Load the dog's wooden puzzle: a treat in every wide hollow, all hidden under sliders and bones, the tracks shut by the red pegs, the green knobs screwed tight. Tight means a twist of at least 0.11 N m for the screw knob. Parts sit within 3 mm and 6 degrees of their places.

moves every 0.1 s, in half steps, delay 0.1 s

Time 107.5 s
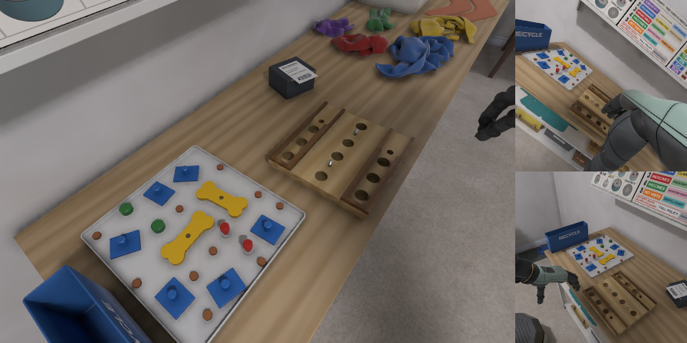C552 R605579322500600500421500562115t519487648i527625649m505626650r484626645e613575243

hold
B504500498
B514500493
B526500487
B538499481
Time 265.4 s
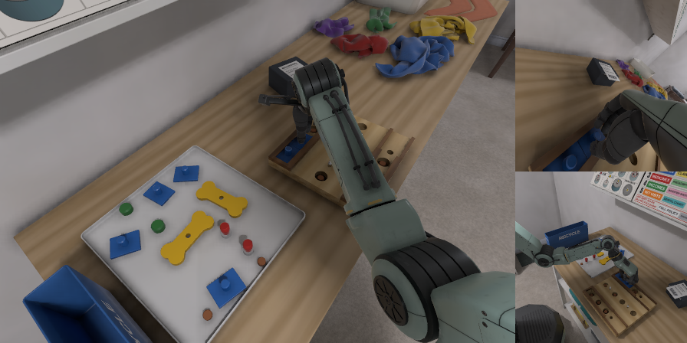C552 R527626385500600500525500597024t519535649i530578650m509578650r487548580e549589275

R467458431
R459472415498496499500
R456486410498496499500
R454494407498496499500
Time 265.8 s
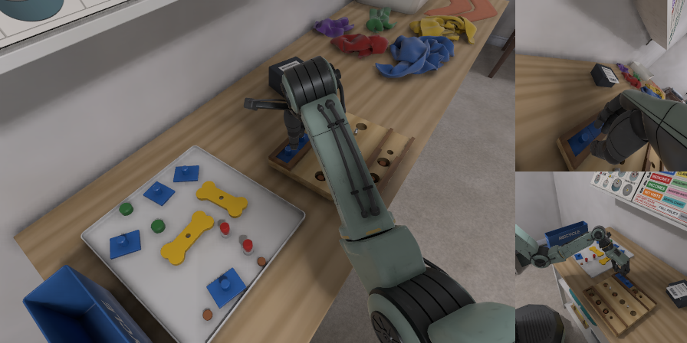C552 R520618370500600501523499597024t519535649i530578650m509578650r487549580e547594267

R454498407498496499500
R454502407498496499500
R455502405498496499500
R455502405496496501500
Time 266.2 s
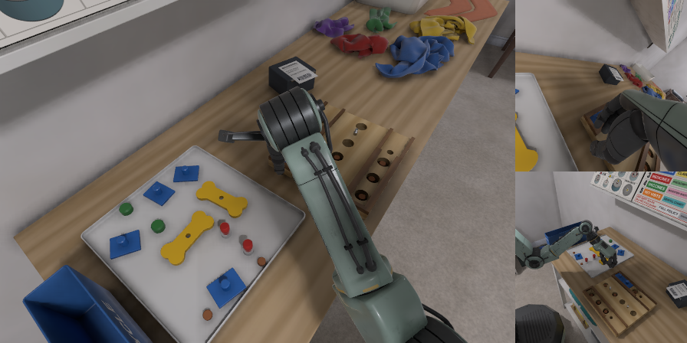C552 R510617350500600501520499598024t519535649i530578650m509578650r487549580e546600254

R454502407496496501500
R452502407498494499500
R452502407
R455502405498496499500
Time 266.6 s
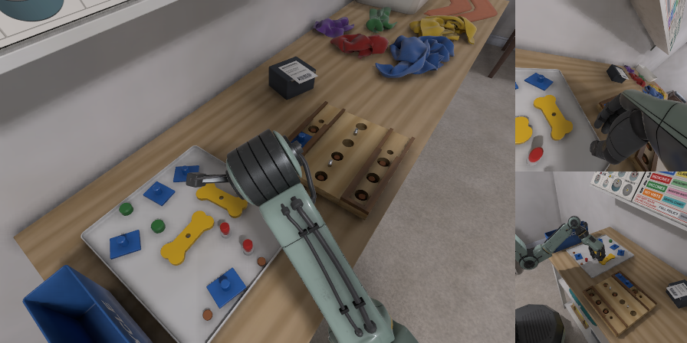C552 R500617329500600501517499599024t519535649i530578650m509578650r487549580e546604243

R454502407496494501500
R454502407
R454506407498496499500
R454510409498496499500
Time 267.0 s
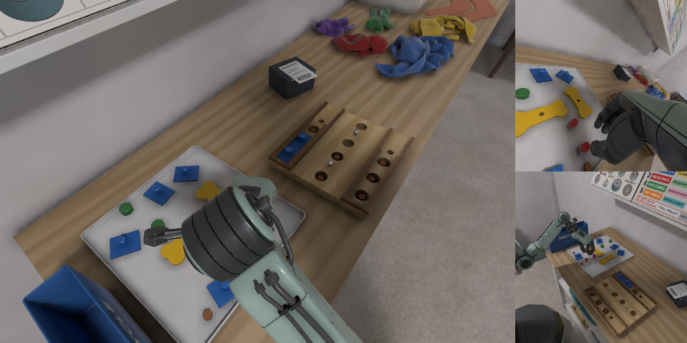C552 R490617309500600501514499599024t519535649i530578650m509578650r487549580e547606234

R460516417498496499500
R468522434
R477524453
R486522474
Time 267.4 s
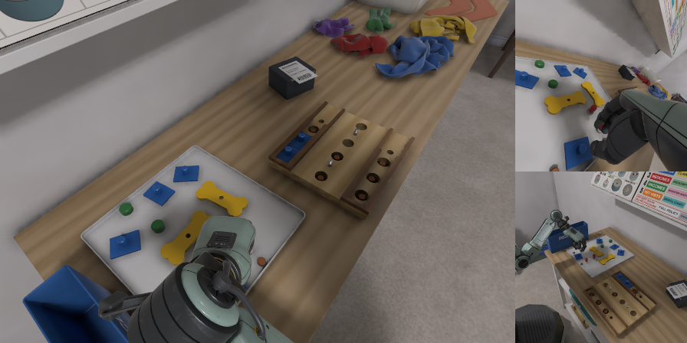C552 R482621293500600501512499599024t519535649i530578650m509578650r487549580e548607227

R495514488
hold
hold
R500500500
hold
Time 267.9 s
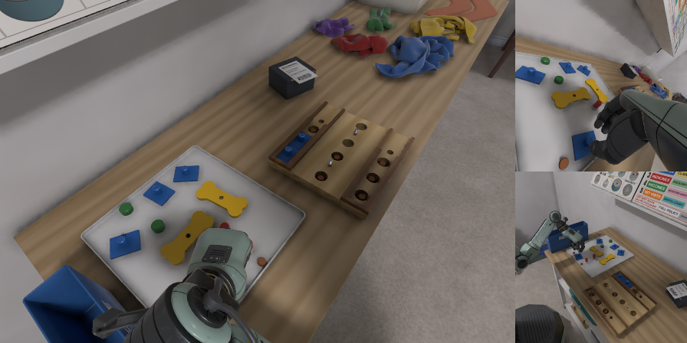C552 R481623290500600500512500599024t519535649i530578650m509578650r487549580e549607226

hold
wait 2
R500514500
R499530502
R500542500
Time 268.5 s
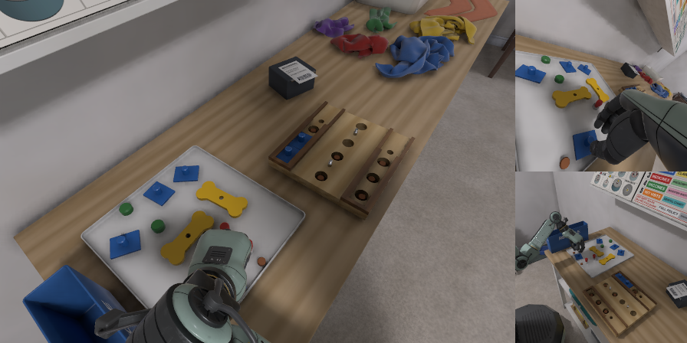C552 R481626291500600500512500599024t519535649i530578650m509578650r487549580e549607225

R500544500
R500534500
R500520500
hold
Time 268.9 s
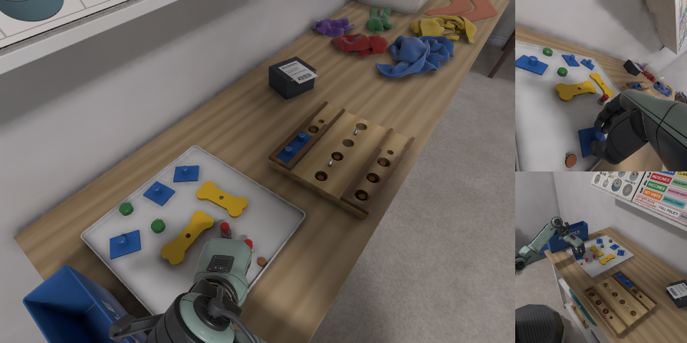C552 R481634291500600500512500599024t519535649i530578650m509578650r487549580e552608224

R500502500500498500500
hold
hold
Rt500503500i500498500m500499500
Rt500506500i500495500m500495500
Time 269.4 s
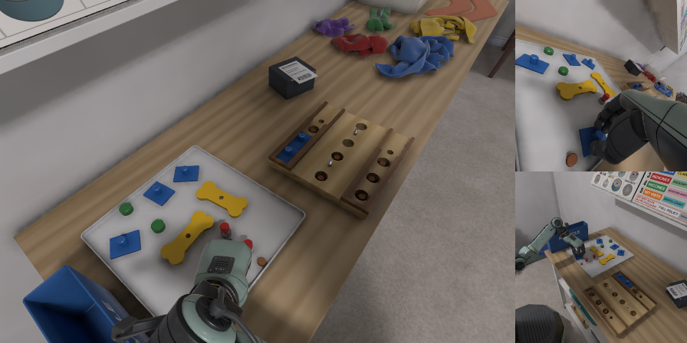C552 R480634291500600500511500599024t519535649i530578650m509578650r487549580e553608224

hold
Rt500506500i500495500m500495500
Rt500505500i500495500m500495500
Rt500503500i500495500m500495500
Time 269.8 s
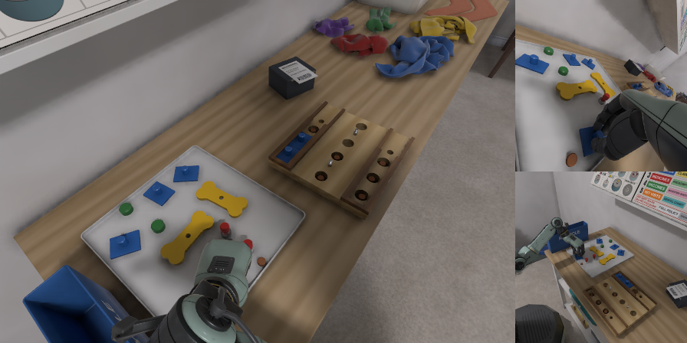C552 R481634291500600500511500599012t520541649i531572650m509573650r487549580e553608224

Rt500500499i500495500m499500500
Rt500505498i500499499m499498499
Rt501510497i499498499m499497498r500500497
Rr500500496
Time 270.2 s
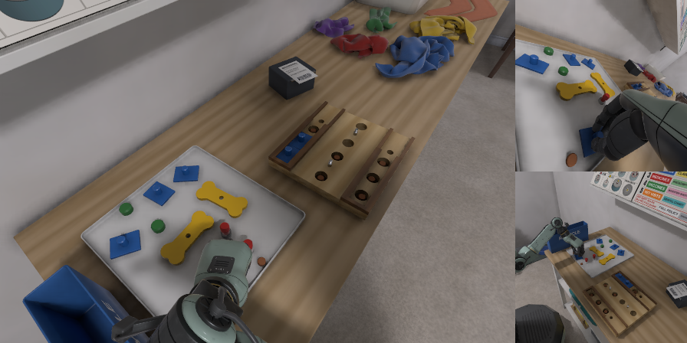C552 R481634291500600500511500599010t519541649i531569650m508572650r487549580e553608224

Rt501508498
R500498500t500506499r500500496
R500484500i500497499
R501464502r500500497
